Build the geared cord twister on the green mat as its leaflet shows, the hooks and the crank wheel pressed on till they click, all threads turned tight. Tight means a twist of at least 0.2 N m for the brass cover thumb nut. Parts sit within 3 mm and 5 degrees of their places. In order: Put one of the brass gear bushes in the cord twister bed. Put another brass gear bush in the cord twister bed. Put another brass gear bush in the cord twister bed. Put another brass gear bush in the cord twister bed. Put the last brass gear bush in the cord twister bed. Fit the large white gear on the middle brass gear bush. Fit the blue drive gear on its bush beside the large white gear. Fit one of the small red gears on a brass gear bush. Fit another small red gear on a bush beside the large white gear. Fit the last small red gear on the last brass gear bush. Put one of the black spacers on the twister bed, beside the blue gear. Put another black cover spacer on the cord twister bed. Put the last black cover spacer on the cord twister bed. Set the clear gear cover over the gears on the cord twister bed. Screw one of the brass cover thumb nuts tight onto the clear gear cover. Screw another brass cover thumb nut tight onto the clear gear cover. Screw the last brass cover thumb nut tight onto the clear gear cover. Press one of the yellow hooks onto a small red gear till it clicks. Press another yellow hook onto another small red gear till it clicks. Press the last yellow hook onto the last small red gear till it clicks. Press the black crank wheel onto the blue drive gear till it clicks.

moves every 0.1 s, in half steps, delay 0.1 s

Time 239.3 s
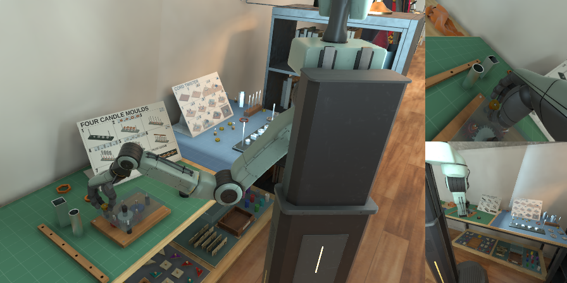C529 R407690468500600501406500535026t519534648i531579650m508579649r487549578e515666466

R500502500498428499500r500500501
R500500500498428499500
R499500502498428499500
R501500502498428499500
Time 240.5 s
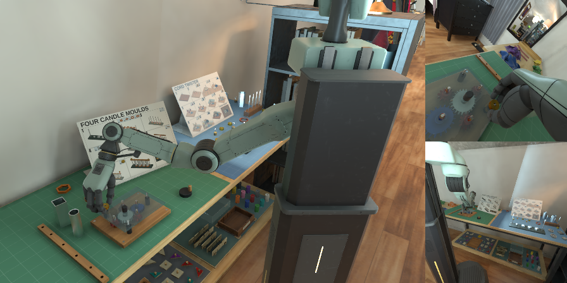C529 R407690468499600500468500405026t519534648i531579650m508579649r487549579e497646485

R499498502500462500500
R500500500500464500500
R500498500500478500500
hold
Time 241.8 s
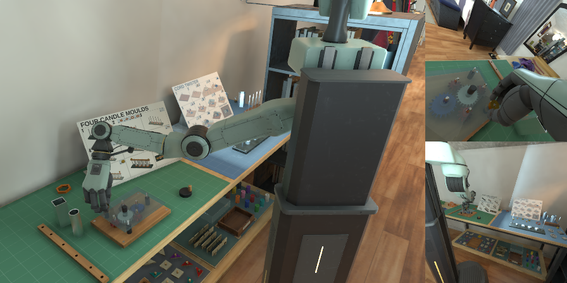C529 R407690468500600500491500400019t519535649i531573650m508574650r487549579e489633486

R500500500500538500500t504535485i497483493m499484492
R502498501499544502500t504536485i497481493m499483493r500500497
R500498500499546502500r500500497
R501498498500556500500r500500497
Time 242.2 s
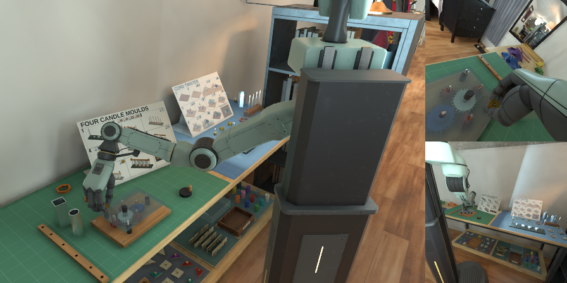C529 R407690468500600500463500407016t518538648i531573650m508574649r487549575e496644485

R501500498500566500500t506534486i496482494m499484493r500501497
R501500498500570500500t505531488i497485495m499485494r500501497
R501500498500572500500t505529489m499487494r500501497
R501500498500574500500t505527490i498486495r500501497
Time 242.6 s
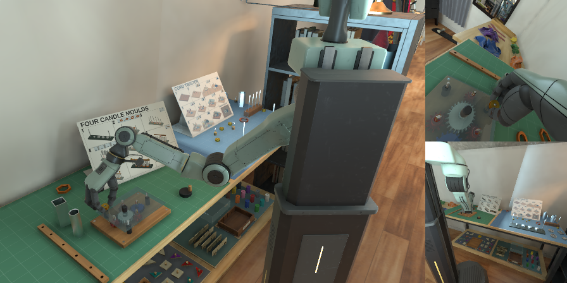C529 R407690468500600500422500437016t518538648i531573650m508574649r487550571e507658481

R501500498502574501500t505525491i497487495m500488495
R501500498502572501500t505524491m500489495r499501498
R501500498502572501500t504523492i497488496
R501500498502572501500t504524491r500501499
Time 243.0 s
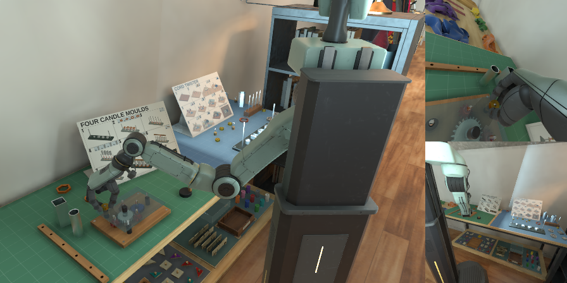C529 R407690468500600499401499489016t519538648i531573650m508574649r486551568e515666475

R501500498501572498500t504527490i498486495m500488495
R499500498501572498500t504528490i498485495
R499500498502572499500t504529489i497484494m499486494
R499500498502574499500t505529489
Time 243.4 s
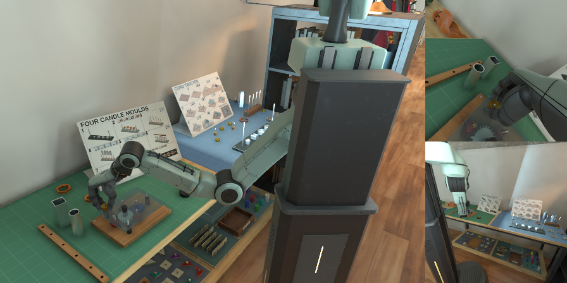C529 R407690468499600499410500543016t519538648i531573650m508574649r486552567e516666467

R499500498501576498500i497485494m499487494
R499498498501578498500t505528490
R499498498501576498500
R499498498501570496500
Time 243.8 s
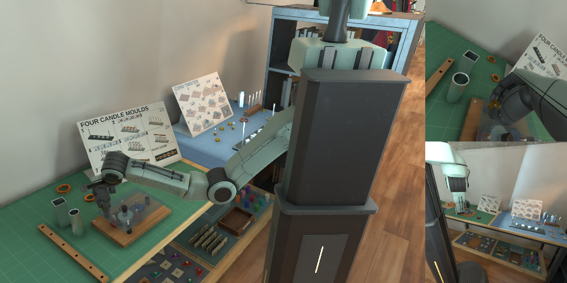C529 R406690468499600499449500586016t518538648i531572650m508574649r486552567e509659459

R499498498501566496500
R501498498501556498500
R501498498501546498500
R499498498501542498500
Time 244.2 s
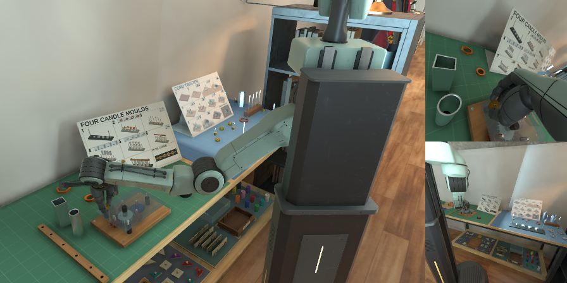C529 R406690468499600500494500600016t518538648i531572650m508574649r486552567e498646455

R499498498499540498500
R501498498499532498500t506529489
R501498498499516498500
hold
